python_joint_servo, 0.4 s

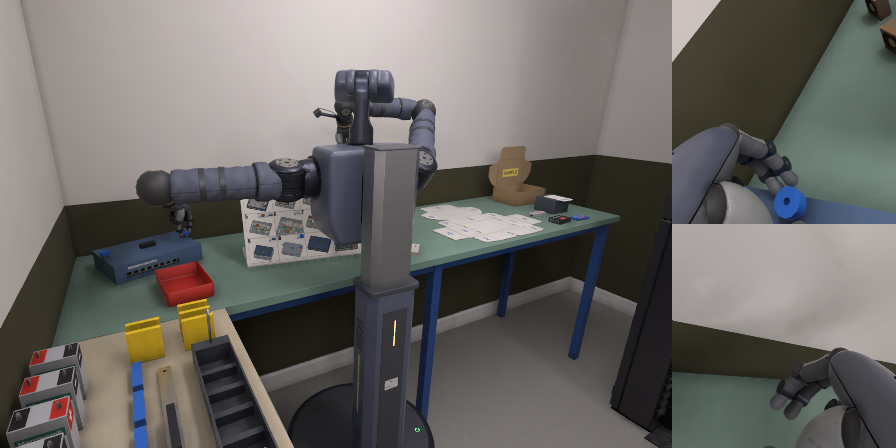R joints 129 36 -96 116 89 -103 104, 464 -144 329, 0 0 -100, 86 -50 0, 30, tips 15 24 124, 24 69 125, 6 69 125, -10 40 66, -21 39 60. L joints 104 88 -113 93 110 -49 -34, 488 479 85, -1 0 -100, -86 51 1, 29, tips 15 -25 124, 24 -69 125, 6 -69 125, -10 -40 64, -21 -38 56. Torso joints 692. Base. Camera -947 565 547, 86 -42 -31, -44 -90 1
right.servo_j([2.243, 0.635, -1.682, 2.026, 1.558, -1.790, 1.816])
right.gripper.move(0.030)
right.move_thumb(0.015, 0.024, 0.124)
right.move_index(0.024, 0.069, 0.125)
right.move_middle(0.006, 0.069, 0.125)
right.move_ring(-0.010, 0.040, 0.066)
right.move_little(-0.021, 0.039, 0.060)
left.servo_j([1.813, 1.534, -1.977, 1.630, 1.918, -0.849, -0.598])
left.gripper.move(0.029)
left.move_thumb(0.015, -0.025, 0.124)
left.move_index(0.024, -0.069, 0.125)
left.move_middle(0.006, -0.069, 0.125)
left.move_ring(-0.010, -0.040, 0.064)
left.move_little(-0.021, -0.038, 0.056)
torso.move(0.692)
base.move(0.000, 0.000, 0.000)

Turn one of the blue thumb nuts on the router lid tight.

right.move_thumb(0.014, 0.025, 0.124)
right.move_ring(-0.010, 0.040, 0.065)
left.servo_j([1.780, 1.585, -1.937, 1.870, 1.238, -0.834, 0.486])
left.move_index(0.023, -0.068, 0.125)
left.move_ring(-0.010, -0.040, 0.066)
left.move_little(-0.021, -0.038, 0.059)
